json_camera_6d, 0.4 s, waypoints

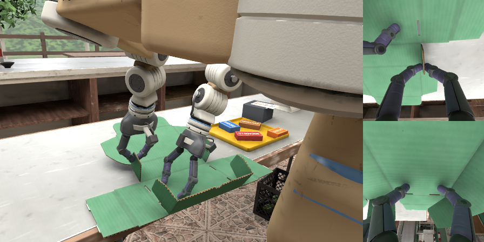R -21 164 645, -39 92 5, 56 28 -78, 60, tips 0 -38 146, 0 38 147. L -125 96 679, -21 80 57, -84 16 -53, 0, tips 0 7 146, 0 -8 147. Base. Camera 1183, 4 -95 -32
{"right": {"position": [-0.021, 0.164, 0.645], "rotation": [0.731, 0.275, 0.624, 0.559, 0.284, -0.779], "gripper": 0.060, "thumb": [0.000, -0.038, 0.146], "index": [0.000, 0.038, 0.147]}, "left": {"position": [-0.125, 0.096, 0.679], "rotation": [0.508, 0.584, -0.634, -0.836, 0.156, -0.526], "gripper": 0.000, "thumb": [0.000, 0.007, 0.146], "index": [0.000, -0.008, 0.147]}, "base": [0.000, 0.000, 0.000]}

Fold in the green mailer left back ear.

{"right": {"position": [-0.021, 0.175, 0.648], "rotation": [0.735, 0.266, 0.624, 0.556, 0.290, -0.779], "gripper": 0.062, "thumb": [0.000, -0.041, 0.147], "index": [0.000, 0.037, 0.149]}, "left": {"position": [-0.106, 0.100, 0.655], "rotation": [0.485, 0.692, -0.535, -0.841, 0.203, -0.501], "gripper": 0.000, "thumb": [0.000, 0.002, 0.144], "index": [0.000, 0.001, 0.143]}, "base": [0.000, 0.000, 0.000]}
